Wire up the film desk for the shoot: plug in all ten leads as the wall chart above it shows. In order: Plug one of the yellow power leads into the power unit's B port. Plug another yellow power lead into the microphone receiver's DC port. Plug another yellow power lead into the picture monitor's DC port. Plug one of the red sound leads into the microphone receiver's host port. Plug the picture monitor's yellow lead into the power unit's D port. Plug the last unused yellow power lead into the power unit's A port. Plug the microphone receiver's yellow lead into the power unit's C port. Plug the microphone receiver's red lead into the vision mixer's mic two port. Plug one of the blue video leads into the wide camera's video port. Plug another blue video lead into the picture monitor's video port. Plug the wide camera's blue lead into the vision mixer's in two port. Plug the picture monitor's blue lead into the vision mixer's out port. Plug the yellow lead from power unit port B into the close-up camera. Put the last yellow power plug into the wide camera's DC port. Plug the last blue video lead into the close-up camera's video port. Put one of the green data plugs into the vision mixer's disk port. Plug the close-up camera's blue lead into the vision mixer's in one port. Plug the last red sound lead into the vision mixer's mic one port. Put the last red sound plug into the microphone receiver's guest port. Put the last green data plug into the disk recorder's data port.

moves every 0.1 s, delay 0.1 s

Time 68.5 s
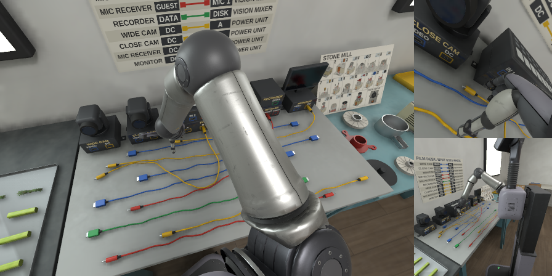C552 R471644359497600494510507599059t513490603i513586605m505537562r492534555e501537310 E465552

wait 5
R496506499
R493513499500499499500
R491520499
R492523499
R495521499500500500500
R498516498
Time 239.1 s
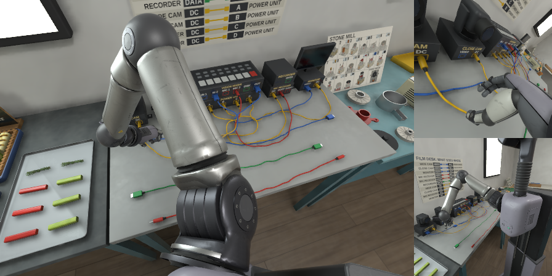C553 R451641352488598516571498570038t513514605i520565606m505564605r491534555e482536326 E423553

R532498516500470502500t501513498i499492499m500494499r500500498
R530498525500469502500t500503500i500497500m500499500r501500500e526483495
R529497529500469502500i500501500r500500501e520484492
R529498530500469501500r500500501e519488495
R531500527500470501500t500497500i500502500e526495501
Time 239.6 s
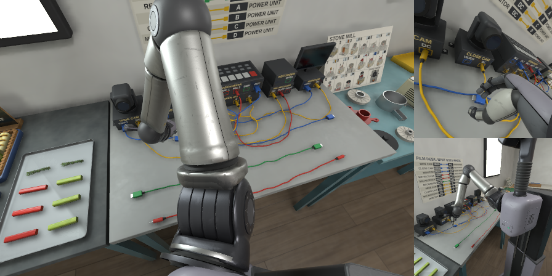C553 R463641359479597509538499593028t513519604i520560605m505561605r492534555e491530325 E423553

R531508519500474501500m500501500e530505508
R528514511500479501500t500502500i500499500m501500500e529512512
R519513503500486500500t500507499i500497499m500498499r500500499
R509507500500493500500t500502500i500498500m500498500r500499500
R502502499t500505499i500497499m500497499r500500499
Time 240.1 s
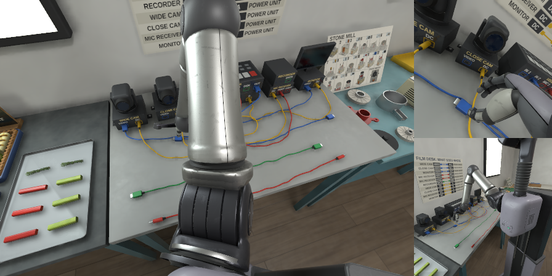C553 R474644366476597501504500600029t513519604i520561605m505561605r492534555e502531327 E423553

Rt500498500i500500501m500500501r500500501
Ri500501500
hold
hold
R495506499e492506504
R492513499e484511507
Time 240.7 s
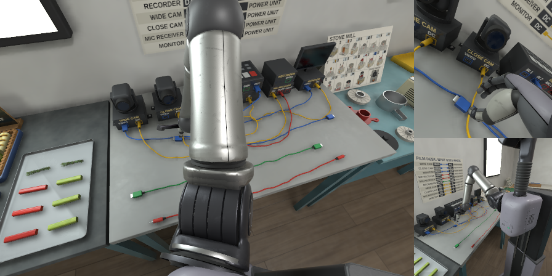C553 R475645366476597500502500600028t513519604i520560605m505560606r492534556e503532328 E423553

R490520499e480517510
R492523499e481520511
R495521498e488519510
R497516499
R499510498
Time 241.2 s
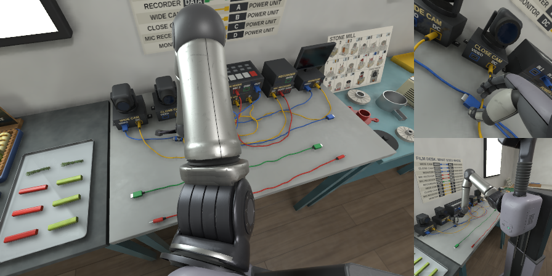C553 R472652366476597500502500600028t513519604i520560605m505560606r492534556e497538331 E423553

hold
hold
Rt500503500i500497500m500496500
Rt500504500i500496500m500495500
Ri500496500m500495500
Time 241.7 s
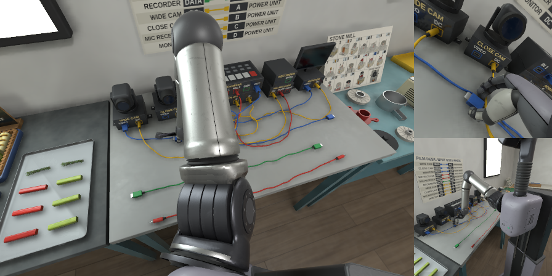C553 R472654367476597501502500600028t513520604i520560605m505560605r492534556e496540333 E423553

Rt500503500i500496500m500495500
Rt500498500i500496500m500495500
Ri500496500
Ri500496500m500495500
Ri500496500m500495500
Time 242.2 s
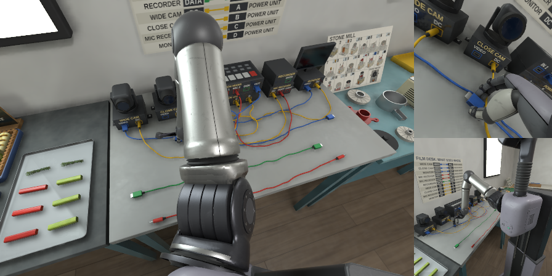C553 R472654367476597501502499600021t513520604i520554605m506554605r492534556e496541333 E423553

R500501498i500495500m500495500
Ri500495500m499494500
Rt500501500i499500500m499494500
Ri500501499m499493499
Ri500501500m500493499
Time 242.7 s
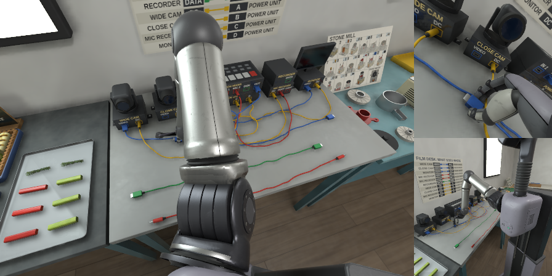C553 R472654367476597501502499600019t512517604i520549606m505550606r492534556e496540333 E423553

Rm500493499
Ri500501500m500495499
Rt500512498i499496499m499494497r500500499
Rt501521495i499492497m499490494r500500497
Rt502527492i498489496m499487493
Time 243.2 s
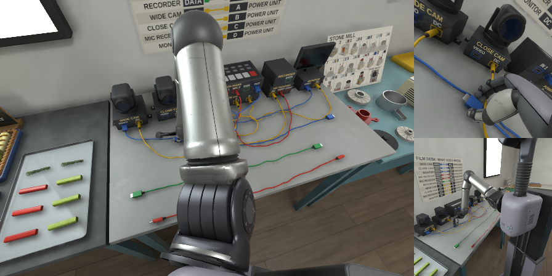C553 R472654367476597501502499600019t513517605i520550605m506548607r492534556e496540333 E423553

hold
Rm498486493r500500498
Ri498490496r500500498
Rt502526492m496486493r500500498
hold
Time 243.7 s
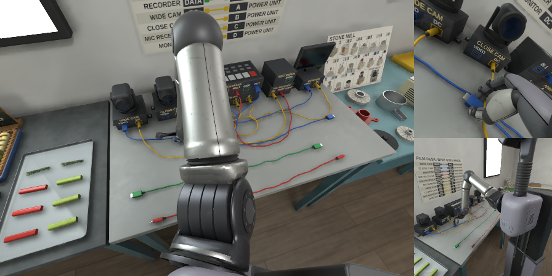C553 R472654367476597501502500600016t513519605i519548605m508548606r492534552e496540333 E423553

Rr500500498
hold
hold
Ri499489496m499485493r500501498
hold
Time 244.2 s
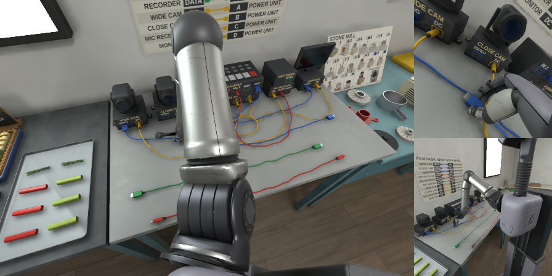C553 R472654367476597501502499600015t514520605i519548605m505548606r492534550e496540333 E423553

hold
hold
Rt501527491i498489496r500501499
hold
hold
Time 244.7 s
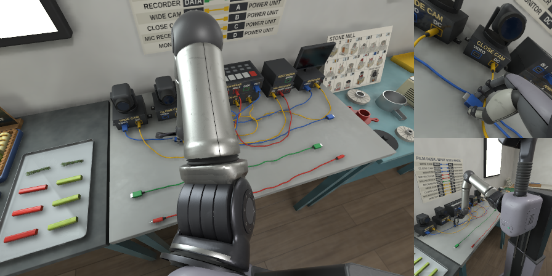C553 R472654367476597501502500600015t514519605i520548605m508547606r492535548e496540333 E423553

R498486499500503500500
R496472499500508500500
R494467500500516500500t501524493m496486494r500501500
R493473499500523500500t501521494i498492497m496488494
R491484499499527500500t502522494i498491497m497487494
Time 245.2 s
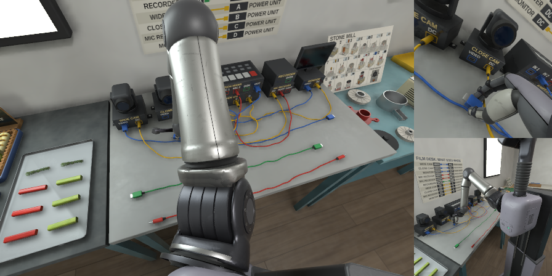C553 R471648367476597503510500600015t513519605i521547605m508547607r492536547e492534328 E423553

R491492499499529500500
R490497499499530500500t502521494
R490498499500530500500t502523494
R490499498500530500500t503525493i497490496m497486493e443511467
R489499498500529501500t503528491i497489496m497484492e454512471
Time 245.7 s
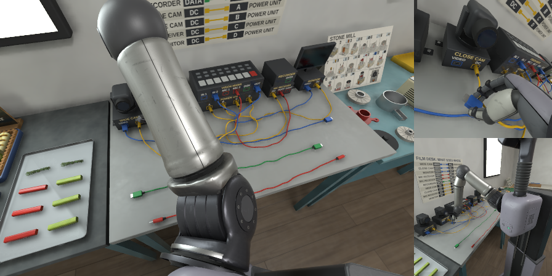C553 R468644367479597511549501587015t512519605i521547605m507547607r492537547e472532317 E423553

R488499499500529501500e477508487
R489499499500529502500t503526492i498490496m502487493
R491500500499530501500t503521494i498492497m499488494
R492501500498530501500
R491505504498527501500t503522494
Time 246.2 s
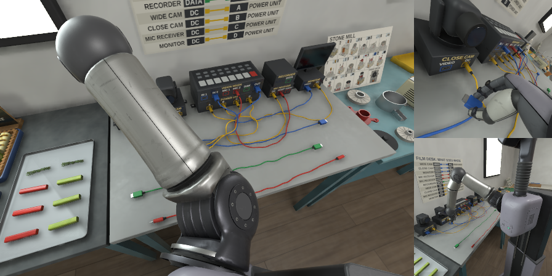C553 R464644368484597520580501560015t512519605i521546605m508547607r492537547e463535313 E423553

R490509509499523501500
R493508509500515500500
R496505505500508500500
R499501501
hold
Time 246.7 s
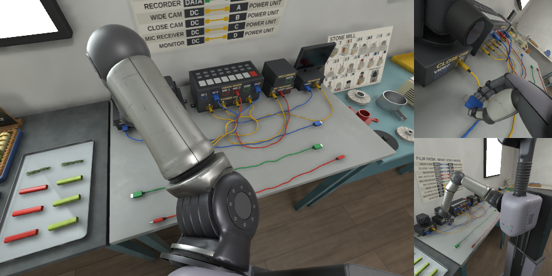C553 R461647371490597522594503533015t512519605i520547606m505547607r492537547e466541320 E423553

hold
hold
hold
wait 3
R501502507500501500500
R500505515501503499500
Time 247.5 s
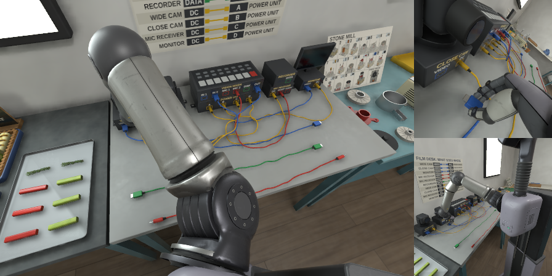C553 R460647371490597522594503533015t512519605i520547606m505547607r492537547e466541320 E423553

R499507523501504498500
R498507527501504498500
R497505528
R496503527501502499500
R495501522
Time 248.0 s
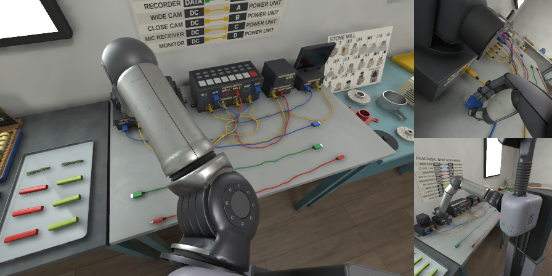C553 R460650380493597523596500529015t512519605i520547606m505547607r492537547e467548325 E423553

R496500518
R497499512
R497499508
R498499506
R498499505
